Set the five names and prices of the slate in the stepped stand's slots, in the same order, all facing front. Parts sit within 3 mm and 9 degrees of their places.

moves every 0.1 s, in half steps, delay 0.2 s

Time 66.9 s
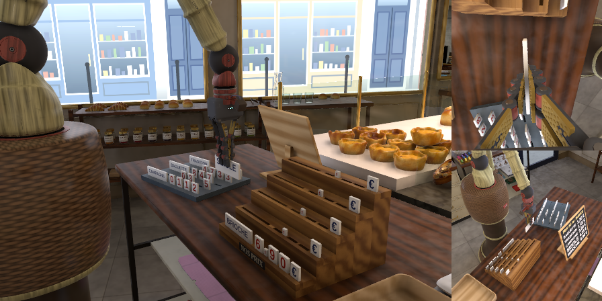C515 R499582509500600501416500446005e443425491

R541508393498506498500
R541510393
R541510393498506498500
R536516405
R526530428496504500500
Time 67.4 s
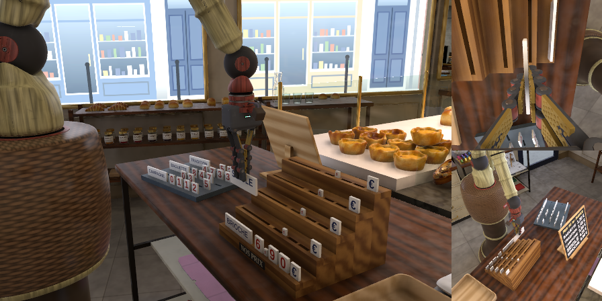C515 R510584482500600501413501450005e450428477

R516538455
R508536481
R502524496
R498510502
hold
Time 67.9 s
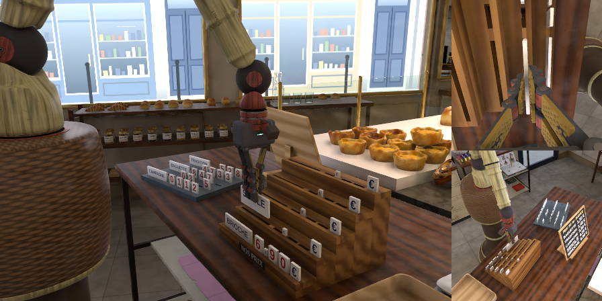C515 R514593471500600500413500452005e456435471

hold
hold
hold
hold
R498496502
R496496504
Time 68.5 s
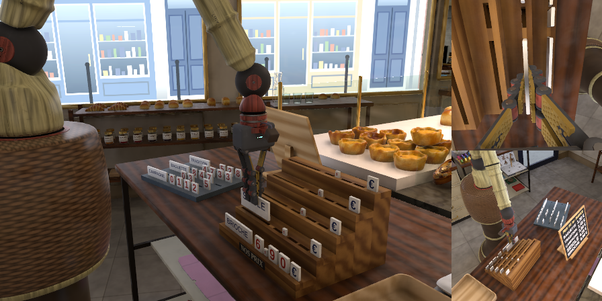C515 R514593471500600500413500452005e456436471

hold
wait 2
R498498500
R498502500
R498506500
R498508500
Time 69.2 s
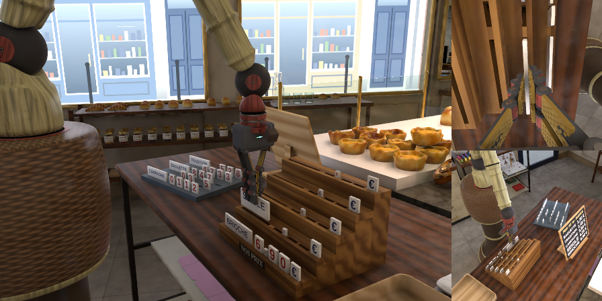C515 R514593471500600500413500452005e457436472

R498508500
R498506500
R498508500
R498508500
R496508500
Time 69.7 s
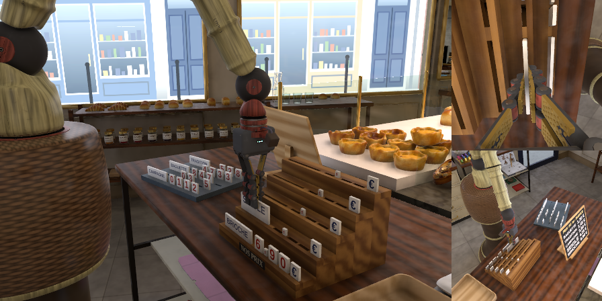C515 R514596471500600500413500452005e458438472

R496508500
R496506502
hold
hold
R498496500
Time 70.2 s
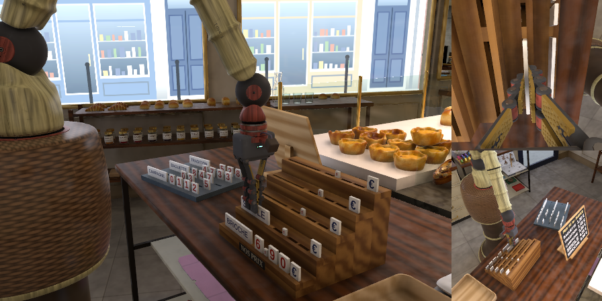C515 R514599471500600500413500452005e459440472

hold
hold
hold
R496496500500500500515
hold
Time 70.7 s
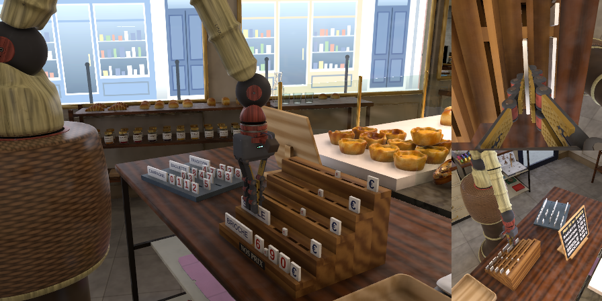C515 R514599471500600500413500452005e459440472

hold
hold
hold
hold
hold
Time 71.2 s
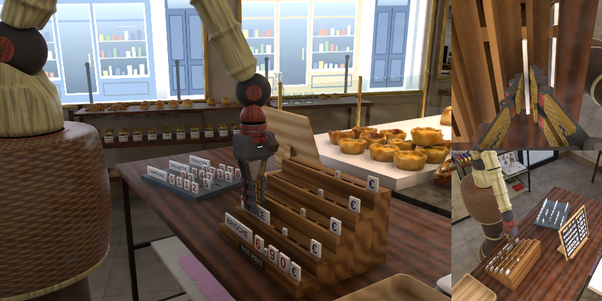C515 R514599471500600500413500452018e459440471

R498486502
R498470502
R496448504
R493434511
R485444535500498500500
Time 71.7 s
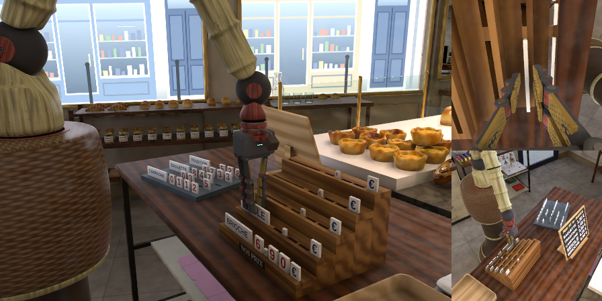C515 R514596471500600500413500452021e457436472

R475470562500496500500
R464494587500494500500
R461500603502494500500
R459504607502494500500
R455506607502494500500
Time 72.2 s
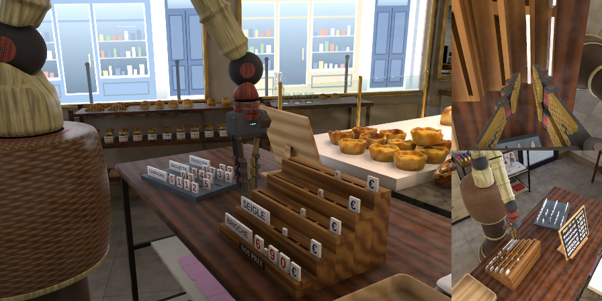C515 R509587485501600499414500449021e450430481

R457510607502492500500
R457512607502492500500
R457516607502492502500
R457516607502490500500
R459514607502490500500
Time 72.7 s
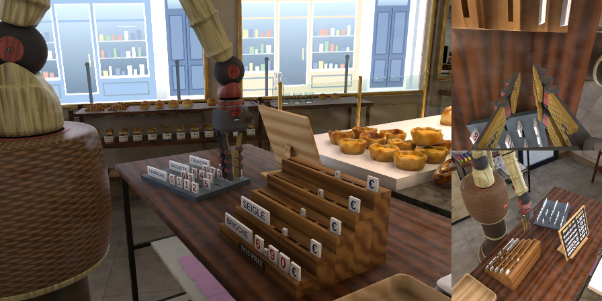C515 R499590512500600500417500444021e447431496

R457514605502490500500
R457514605502492500500
R459516605502492500500
R461514607502492500500
R459516605502492500500
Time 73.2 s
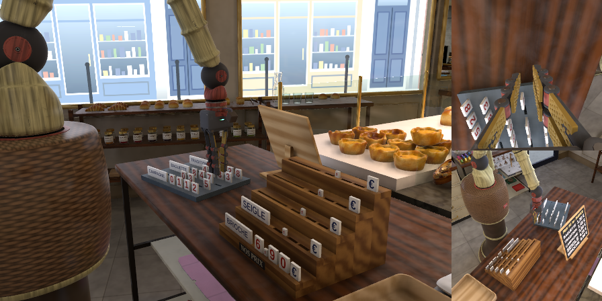C515 R489595539501600499422500438021e442435513

R459514605502492500500
R459514603502492502500
R463516599504494502500
R466520587504496500500
R474518564502496500500
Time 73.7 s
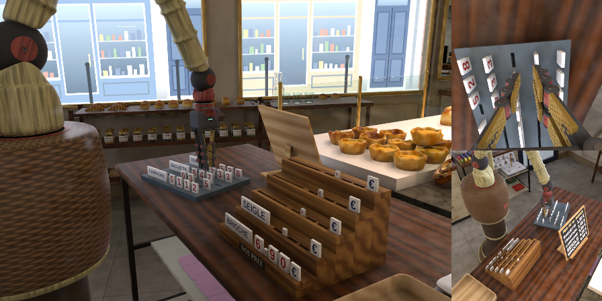C515 R479599566500600499426499432021e437441529

R484514541
R492506517
R498502502
hold
hold
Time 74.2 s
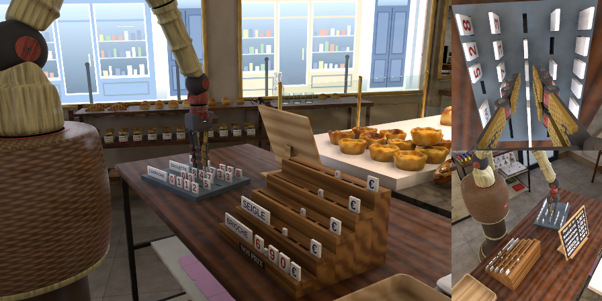C515 R474603578500600499428500431021e436445535

hold
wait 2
R500496496
R501496494
hold
hold
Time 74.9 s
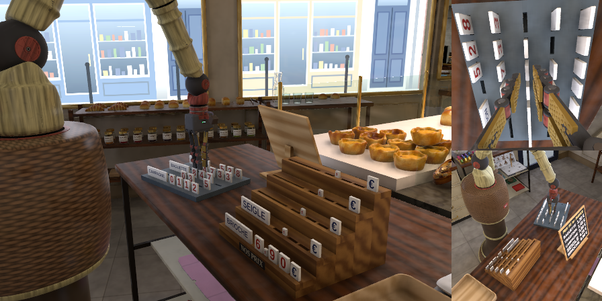C515 R474603578500600500428500431021e436445535

hold
R498510498
R498522498
R498532498
R500530498
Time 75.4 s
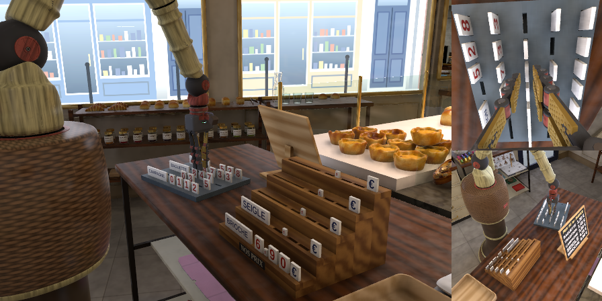C515 R474606578500600500428500431021e437447536

R498522496
hold
hold
hold
hold
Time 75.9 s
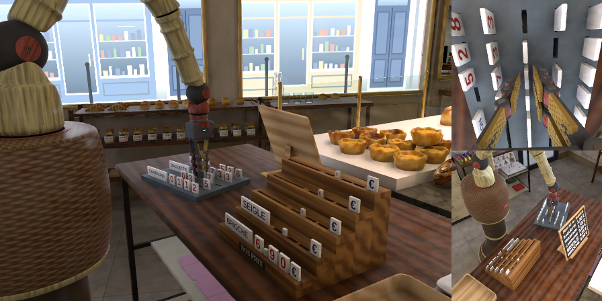C515 R474611578500600500428500431021e438450537

R500496498500500500479
hold
hold
hold
hold
hold
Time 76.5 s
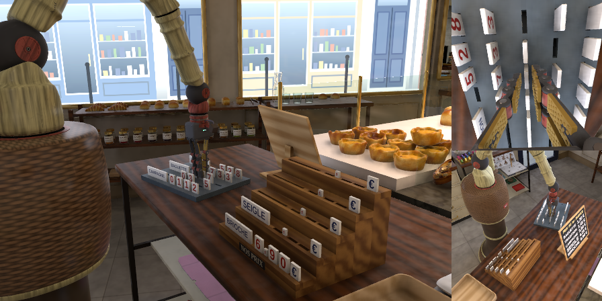C515 R474610578500600500428500431015e438450537

hold
hold
hold
hold
R498490498
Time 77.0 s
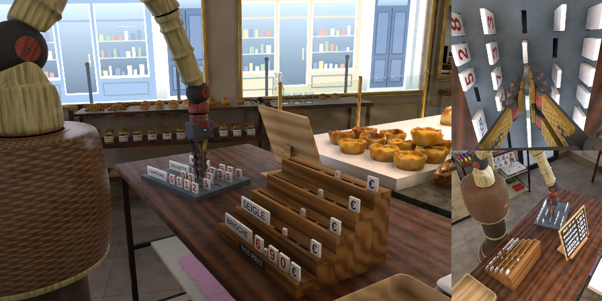C515 R474610578500600500428500431005e438450537

R498478498
R500452498
R500424496
R503414486
R511424469
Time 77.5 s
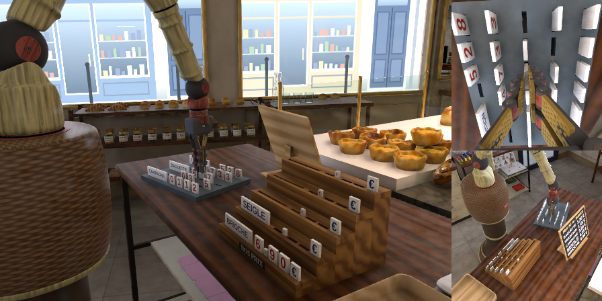C515 R474602578500600500428500431005e435444535

R521448442500502500500
R535468417500504500500
R541480397500506500500
R543482391500506500500
R544482389498506500500
